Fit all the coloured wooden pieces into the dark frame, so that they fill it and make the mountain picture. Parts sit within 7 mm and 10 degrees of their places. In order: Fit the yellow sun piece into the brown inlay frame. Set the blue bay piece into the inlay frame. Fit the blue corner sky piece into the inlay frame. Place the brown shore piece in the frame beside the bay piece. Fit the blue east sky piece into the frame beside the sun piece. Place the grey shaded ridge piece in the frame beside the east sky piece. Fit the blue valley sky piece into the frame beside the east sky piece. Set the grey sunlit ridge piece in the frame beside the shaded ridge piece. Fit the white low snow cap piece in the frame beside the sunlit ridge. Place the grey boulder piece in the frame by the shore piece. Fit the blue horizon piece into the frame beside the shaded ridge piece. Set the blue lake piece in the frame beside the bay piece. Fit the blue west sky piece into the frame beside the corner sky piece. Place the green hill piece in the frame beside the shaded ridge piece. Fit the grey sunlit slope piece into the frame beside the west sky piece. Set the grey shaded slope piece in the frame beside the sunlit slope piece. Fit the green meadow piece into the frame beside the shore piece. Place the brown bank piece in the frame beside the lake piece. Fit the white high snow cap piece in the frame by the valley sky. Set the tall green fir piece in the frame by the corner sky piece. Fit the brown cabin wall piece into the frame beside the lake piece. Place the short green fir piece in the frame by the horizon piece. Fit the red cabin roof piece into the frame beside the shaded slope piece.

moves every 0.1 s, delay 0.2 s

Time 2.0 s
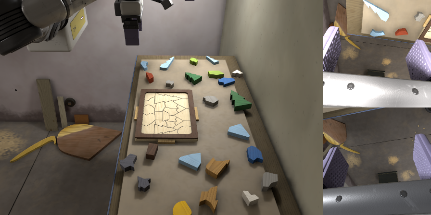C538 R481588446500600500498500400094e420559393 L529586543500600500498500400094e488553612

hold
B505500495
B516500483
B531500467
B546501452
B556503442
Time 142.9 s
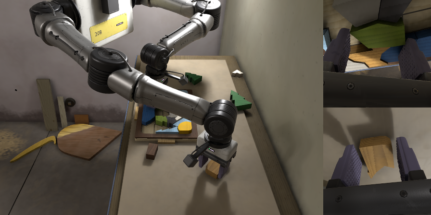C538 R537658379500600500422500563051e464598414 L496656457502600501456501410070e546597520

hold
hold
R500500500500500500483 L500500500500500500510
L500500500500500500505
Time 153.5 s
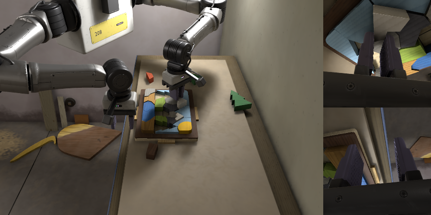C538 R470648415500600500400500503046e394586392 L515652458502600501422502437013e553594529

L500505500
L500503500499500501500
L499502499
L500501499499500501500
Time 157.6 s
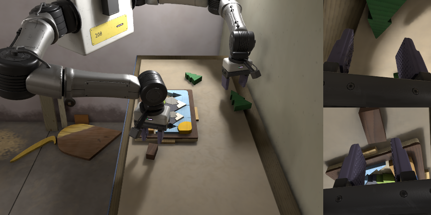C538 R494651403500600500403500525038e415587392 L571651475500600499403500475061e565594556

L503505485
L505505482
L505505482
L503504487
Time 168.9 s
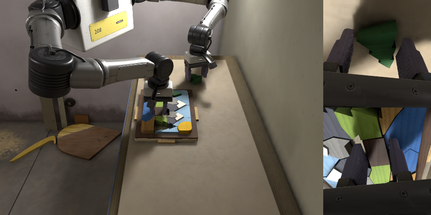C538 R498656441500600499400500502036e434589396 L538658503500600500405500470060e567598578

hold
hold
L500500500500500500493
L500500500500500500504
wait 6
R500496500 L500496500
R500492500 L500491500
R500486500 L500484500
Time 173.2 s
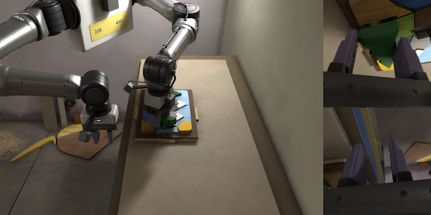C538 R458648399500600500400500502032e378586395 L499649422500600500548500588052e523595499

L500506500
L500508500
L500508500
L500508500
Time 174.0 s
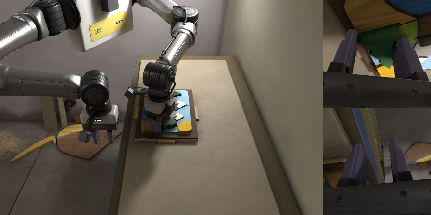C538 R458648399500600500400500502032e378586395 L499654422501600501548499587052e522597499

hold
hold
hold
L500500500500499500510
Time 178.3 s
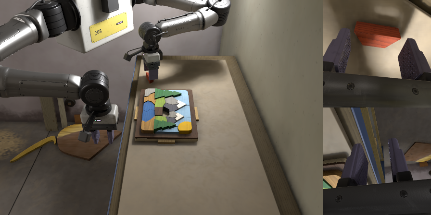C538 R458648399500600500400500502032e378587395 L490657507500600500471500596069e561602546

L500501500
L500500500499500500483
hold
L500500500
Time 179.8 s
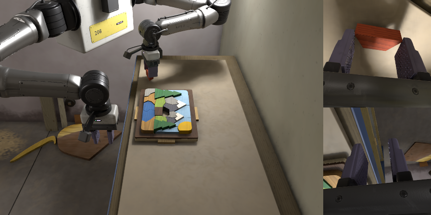C538 R458648399500600500400500502032e378587395 L490653507500600499471501596059e561600546

L507482473501504500500
L510486458500506500500
L513491446499507500500
L515495439499508500500
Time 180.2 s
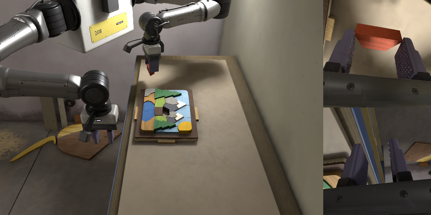C538 R458648399500600500400500502032e378587395 L492644499500600500475500597059e561593544

L516499436499509500500
L516500435499509500500
L516501435499509500500
L516502437499508499500
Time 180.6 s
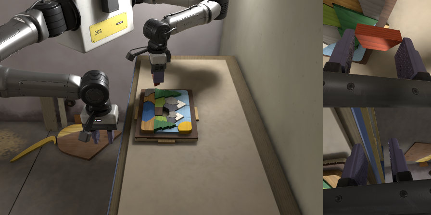C538 R458648399500600500400500502032e378587395 L498642474500600500487500599059e556591534

L515504442499508499500
L512505451499507500500
L508507466499505500500
L505509480
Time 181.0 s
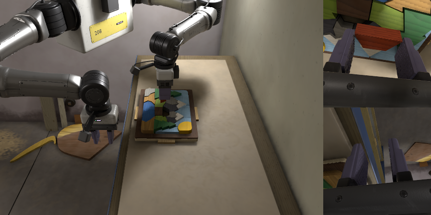C538 R458648399500600500400500502032e378587395 L504643449500600500499500600059e547592520

L503510492
L501510498
L500508500
hold
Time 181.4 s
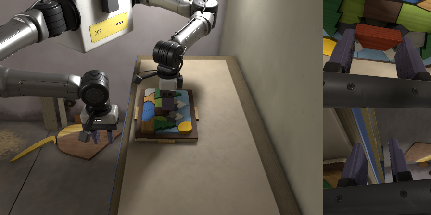C538 R458648399500600500400500502032e378587395 L506646441500600499501501600059e542594515

L500502500
hold
hold
hold
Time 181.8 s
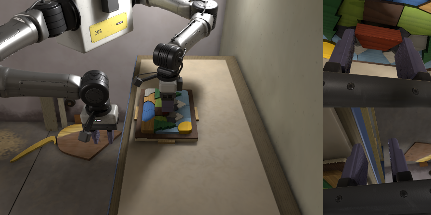C538 R458648399500600500400500502032e378587395 L506648441500600499501501600059e542596515

hold
L500501500501501501500
L500503500
L499505500
L500507500e500500500
L500508500
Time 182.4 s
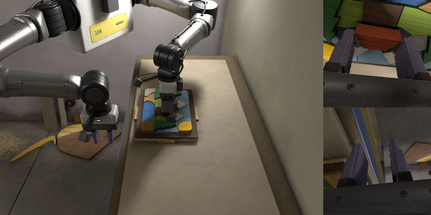C538 R458648399500600500400500502032e378587395 L506649441499600500502500600059e542596515

L500508500
L500508500
L500507500
L500506500
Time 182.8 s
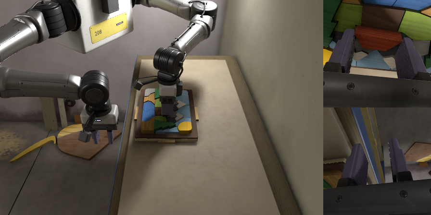C538 R458648399500600500400500502032e378587395 L506652441499600500502500600059e542597514

L500504500
L500503500
hold
hold
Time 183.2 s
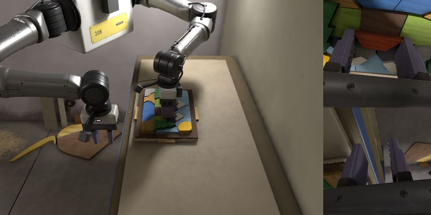C538 R458648399500600500400500502032e378587395 L506655441499600500502500600059e542599514

hold
L500500499500500499510
L500500499500500499505
L500500500
hold
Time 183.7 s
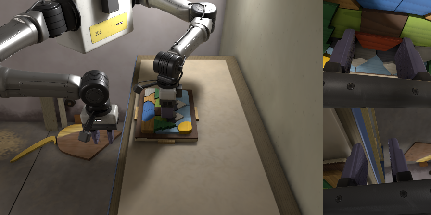C538 R458648399500600500400500502032e378587395 L506655441500600500502500600059e541599514

hold
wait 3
R500500500500500500540 L500494500
R500500500500500500540 L500487500
R500500500500500500540 L500477500
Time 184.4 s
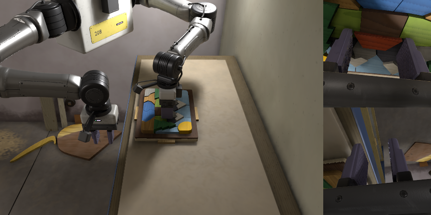C538 R458648399500600500400500502032e378587395 L506655441500600500502500600064e541599514

R500500500500500500540 L501470501500500500530
R500500500500500500540 L502469504
R500500500500500500540 L505473510
R500500500500500500540 L512481522e517487519
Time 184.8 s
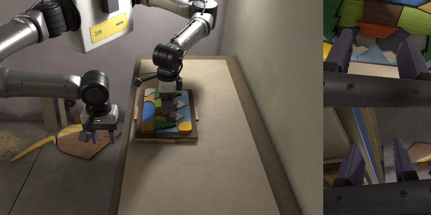C538 R458648399500600500400500502045e378587395 L506646441500600500502500600064e542594515

L519487535e526490531
L525494546e530495542
L528498551e531497549
L529501554e529499553
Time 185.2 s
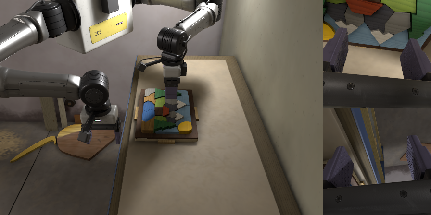C538 R458648399500600500400500502081e378587395 L511637450500600500502500600080e549589522

L529501555e526500556
L529502555e522500558
L529503555
L529505554
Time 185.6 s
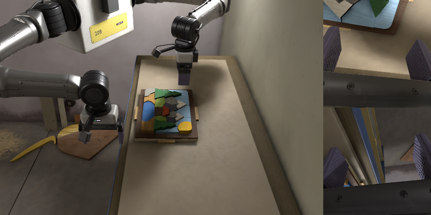C538 R458648399500600500400500502094e378587395 L522637472500600499502501600094e561588544

L530505554
L530506554
L529506554e501500563
L525505549
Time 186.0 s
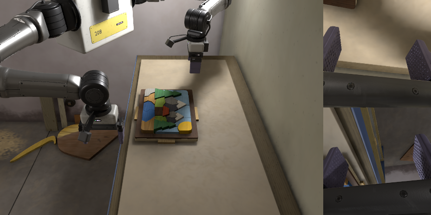C538 R458648399500600500400500502094e378587395 L535638494500600499502501600094e567589569

L522503541
R500500500 L515503528
L509502516
hold
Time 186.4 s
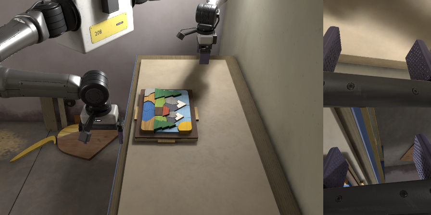C538 R458648399500600500400500502094e378587395 L546640515500600500502500600094e567589594

L501500501
hold
hold
hold
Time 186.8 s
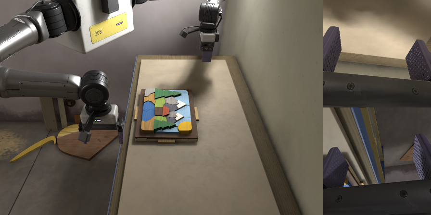C538 R458648399500600500400500502094e378587395 L548641519500600500502500600094e566590599

hold
hold
hold
hold
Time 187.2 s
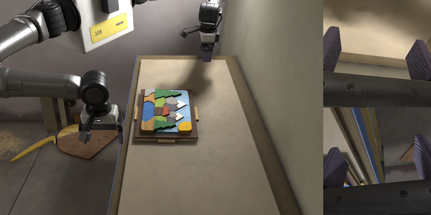C538 R458648399500600500400500502094e378587395 L548641519500600500502500600094e566590599

hold
hold
hold
hold
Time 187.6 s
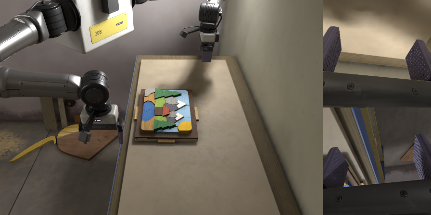C538 R458648399500600500400500502094e378587395 L548641519500600500502500600094e566590599

done
